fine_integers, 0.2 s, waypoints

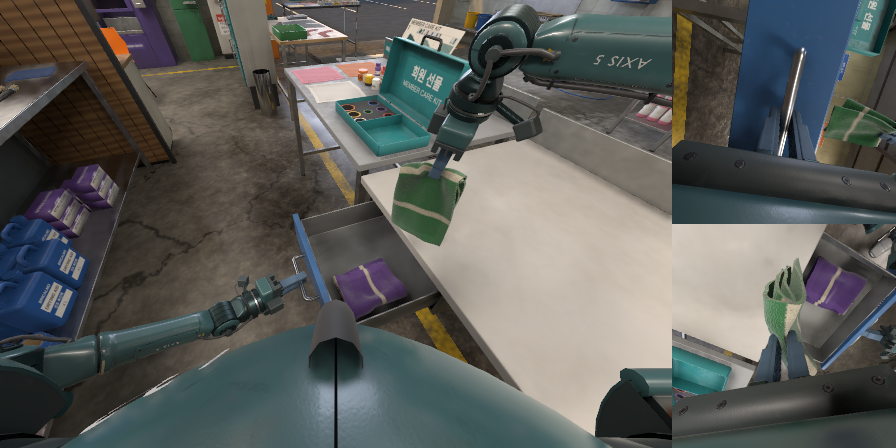R 494 -199 1043, 16 2 -99, -85 51 -13, 9. L 429 95 733, 59 -79 -17, 6 -17 98, 12. Base. Head 0 48. Camera 108 0 1312, 67 0 -74, 0 -100 0
49446,-19885,104329,-14747,26006,-997,902,42868,9469,73263,16930,5140,5004,1175,0,0,0,-3,8367

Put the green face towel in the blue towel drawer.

50568,-16721,104118,-13232,26653,-1189,597,42873,9453,73262,16926,5118,5020,34,0,-3,-1,-28,8359
